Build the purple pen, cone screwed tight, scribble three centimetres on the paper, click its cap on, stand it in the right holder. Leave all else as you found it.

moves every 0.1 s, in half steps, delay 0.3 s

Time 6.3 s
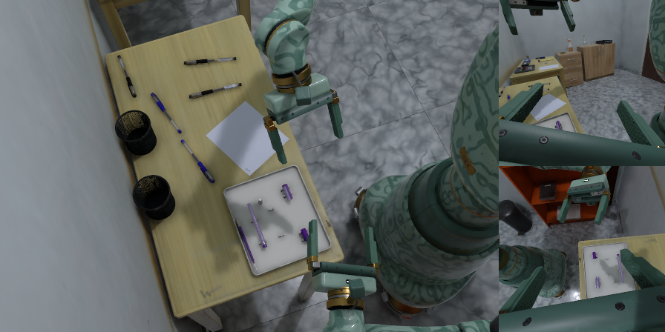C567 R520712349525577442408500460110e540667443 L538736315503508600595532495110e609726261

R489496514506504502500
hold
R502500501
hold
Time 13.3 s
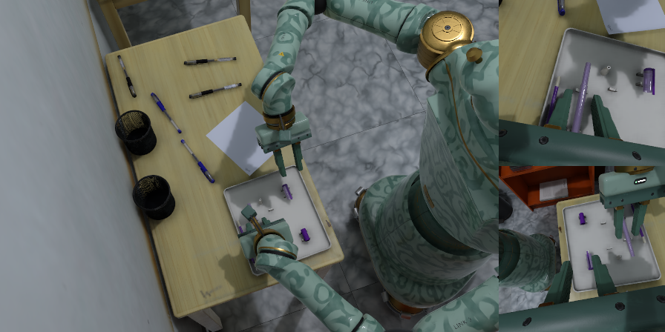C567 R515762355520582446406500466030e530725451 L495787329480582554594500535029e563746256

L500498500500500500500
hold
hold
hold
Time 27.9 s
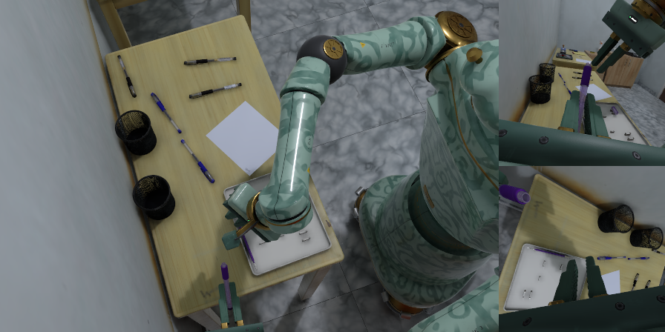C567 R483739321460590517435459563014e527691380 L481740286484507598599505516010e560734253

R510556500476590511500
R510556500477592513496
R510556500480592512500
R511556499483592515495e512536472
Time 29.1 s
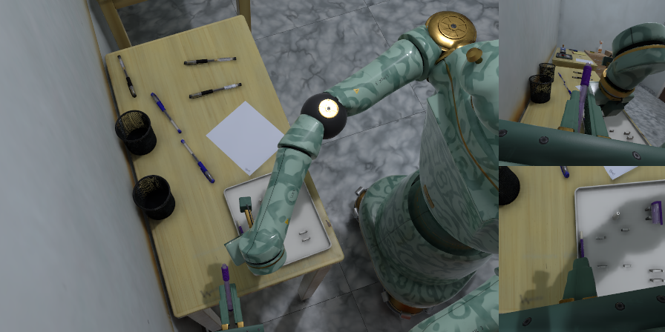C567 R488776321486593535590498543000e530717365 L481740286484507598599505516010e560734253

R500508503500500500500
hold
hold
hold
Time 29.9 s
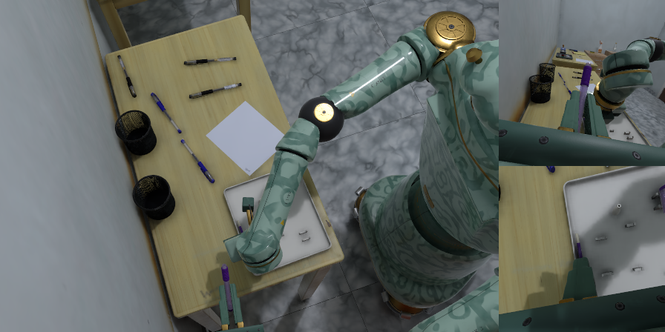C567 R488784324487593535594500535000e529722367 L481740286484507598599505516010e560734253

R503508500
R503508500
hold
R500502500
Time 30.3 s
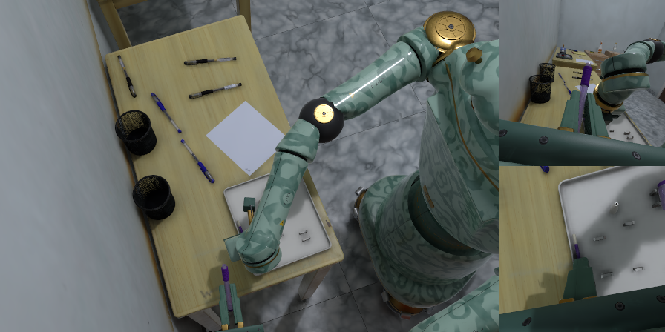C567 R488786324488593535595500532000e530723366 L481740286484507598599505516010e560734253

R500502500
hold
R502502501
R500502500
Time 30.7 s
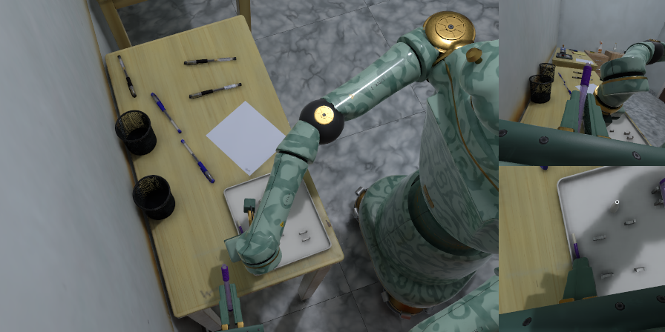C567 R488787324488593536595500532000e530723366 L481740286484507598599505516010e560734253

R500504500
hold
R502502501
R502498501
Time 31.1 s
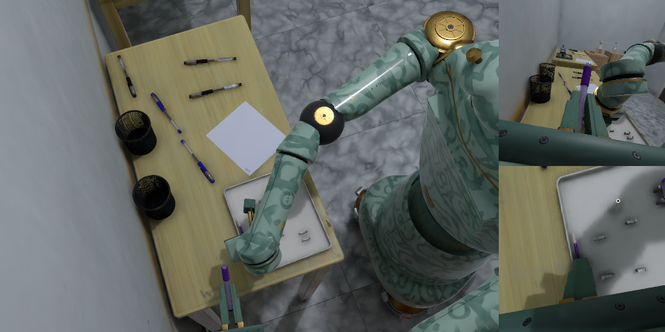C567 R488788324488593535595500532000e530724366 L481740286484507598599505516010e560734253

hold
hold
hold
hold
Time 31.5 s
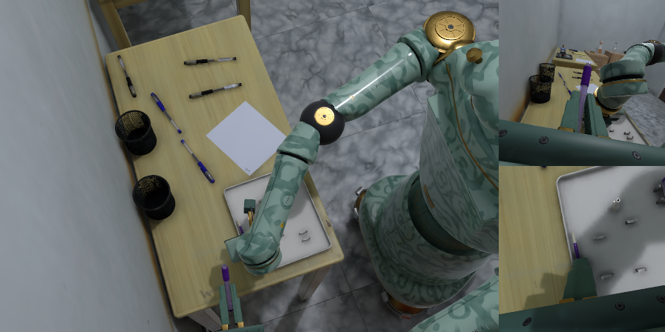C567 R488788324488593536595500532000e530724366 L481740286484507598599505516010e560734253

hold
R504500501
R509502502
R510502503
R510502503
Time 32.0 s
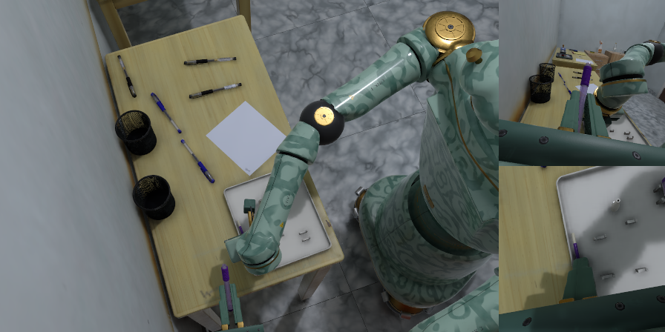C567 R488788324488593536595500532000e530724366 L481740286484507598599505516010e560734253

R509502505
R508500503
R506496502
R503492500
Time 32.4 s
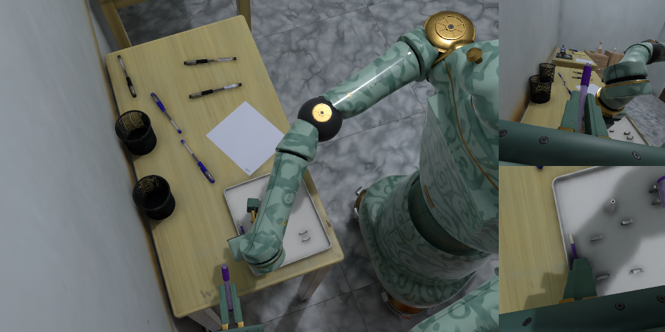C567 R490788325488593536595500532000e529724368 L481740286484507598599505516010e560734253

R497486498
R494484498
R496490499
hold
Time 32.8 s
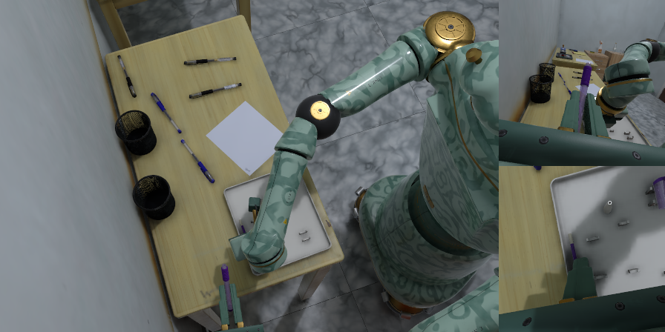C567 R490787325488593536595500532000e528723369 L481740286484507598599505516010e560734253

hold
hold
R496500499
R491504498
R494508498
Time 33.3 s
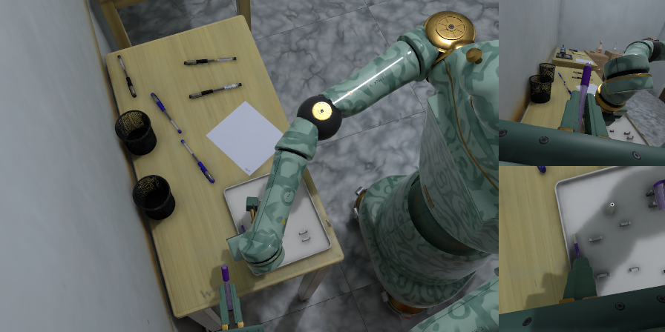C567 R490786324488593536595500532000e529722368 L481740286484507598599505516010e560734253

R498510499
R500508500499498502500
R500506500
R506502502
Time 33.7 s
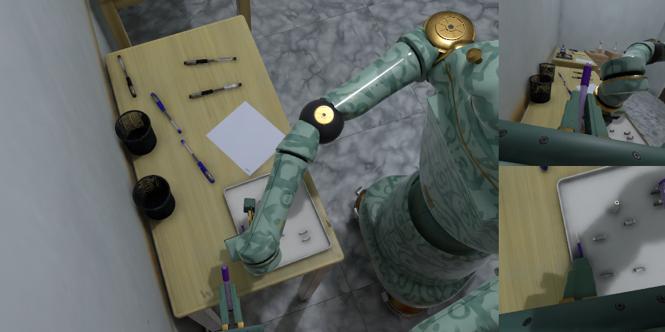C567 R488787324488593536595499532000e530723366 L481740286484507598599505516010e560734253

R510502503
R512502504
R513502506
R513502506
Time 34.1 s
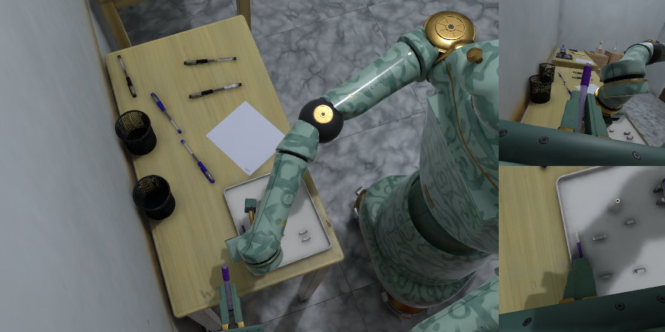C567 R489788324487593535594500533000e529724367 L481740286484507598599505516010e560734253

R512502504
R508496503
R503492502
R494486498
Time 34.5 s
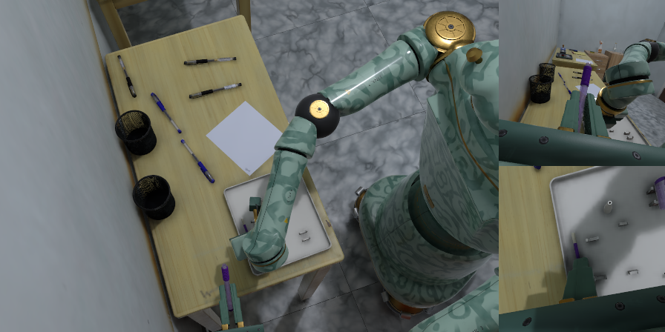C567 R491788325487593535594500533000e528724370 L481740286484507598599505516010e560734253

R491486495
R492490497
hold
hold
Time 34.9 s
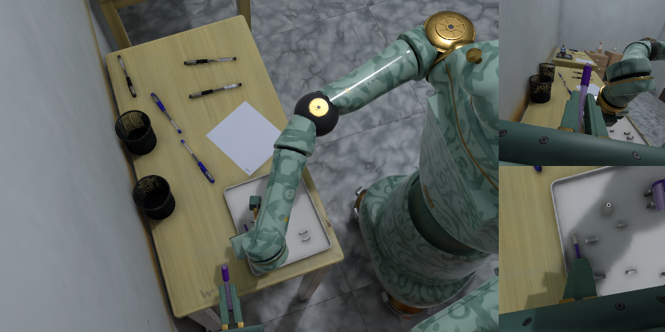C567 R491786325488593535594500533000e527723370 L481740286484507598599505516010e560734252

hold
R502496501500500500510
R502494501500500500512
R500494500
R500494500
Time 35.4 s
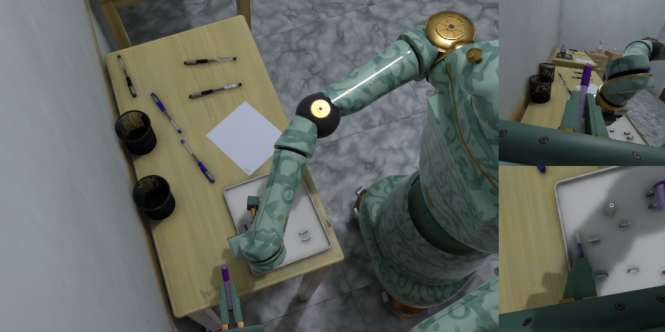C567 R490786325488593535594500533000e528722369 L481740286484507598599505516010e560734253

hold
hold
R502498501
hold
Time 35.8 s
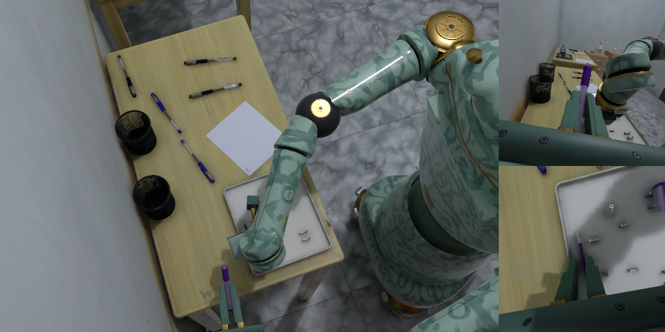C567 R490785325488593535594500533012e528722369 L481740286484507598599505516010e560734253

hold
R500502500
R502506501
R502510501
R502510501
R500510500
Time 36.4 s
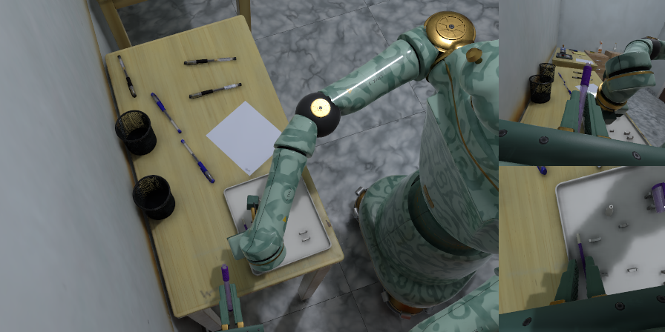C567 R490785325488593535594500533012e528722369 L481740286484507598599505516010e560734253

R501510498
R503508500
R502506501
R502504501
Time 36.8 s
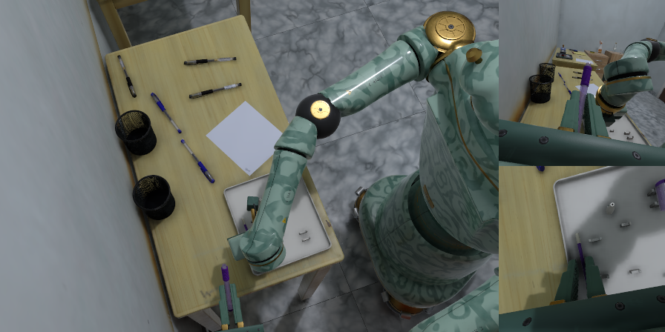C567 R490787325488593535594500533012e528723369 L481740286484507598599505516010e560734253

R500502500
R501502498
hold
R502502501
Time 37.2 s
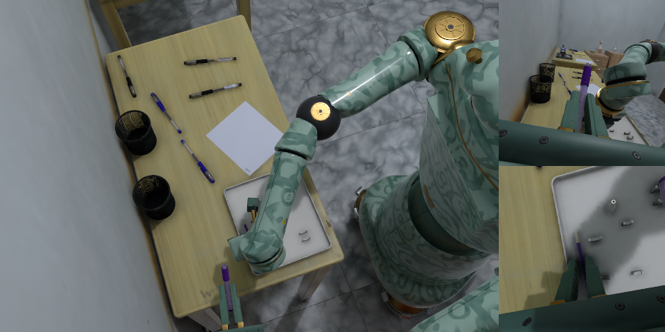C567 R490789325488593535594500533012e528724369 L481740286484507598599505516010e560734253

R502504501
R502498501
hold
hold
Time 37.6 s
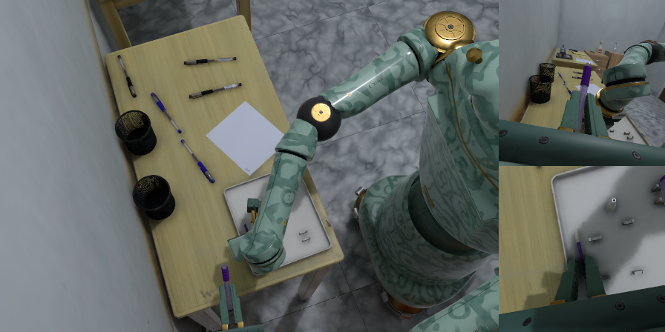C567 R490789325488593535594500533012e529724368 L481740286484507598599505516010e560734253

hold
hold
hold
hold
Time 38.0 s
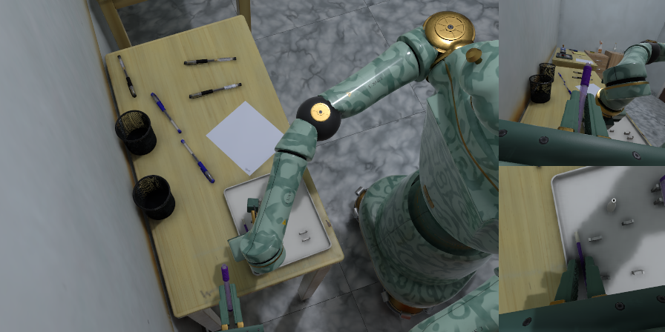C567 R490789325488593535594500533012e528724368 L481740286484507598599505516010e560734253

R502496501500500500488
hold
R500498500
hold
hold
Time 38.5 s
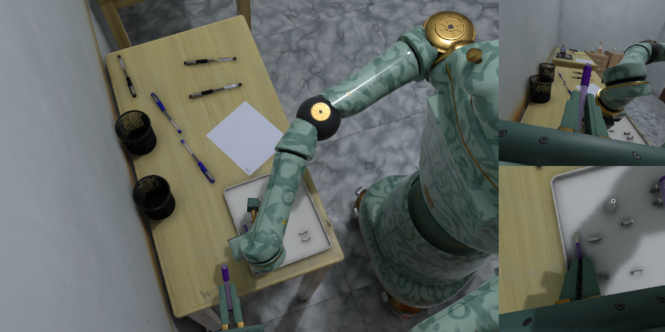C567 R490789325488593535594500533004e528724369 L481740286484507598599505516010e560734253

hold
R502490501
R502478501
R502462501
R502450501501496498500
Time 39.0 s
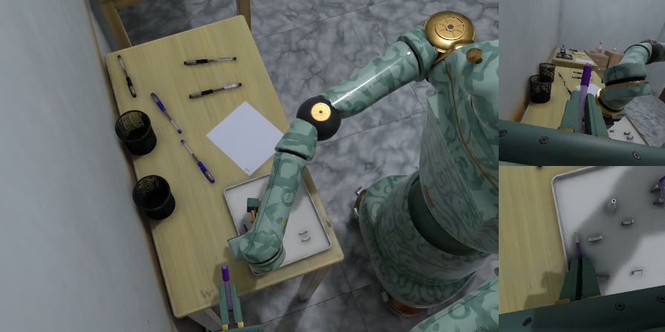C567 R490789325488593535594500533004e529724368 L481740286484507598599505516010e560734253

R498438503504482498500
R493432505505468497500
R492434507508450496500
R489440507511434493500
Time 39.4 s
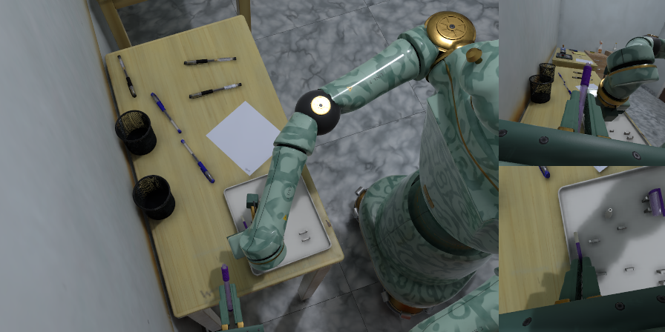C567 R490780325487593535594499535004e528720369 L481740286484507598599505516010e560734253

R487444507516422492500
R485448509519418492500
R485448509523416493500
R485448509525416494500
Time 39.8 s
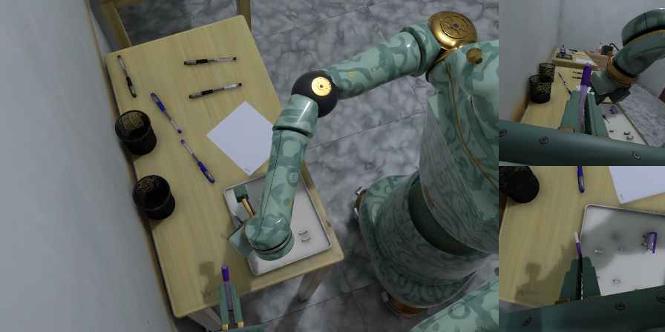C567 R487767326477592533572493569004e525709374 L481740286484507598599505516010e560734253

R487448507529416495500
R484448508531416496500
R485448506534418499500
R487448507537420501500e506458525
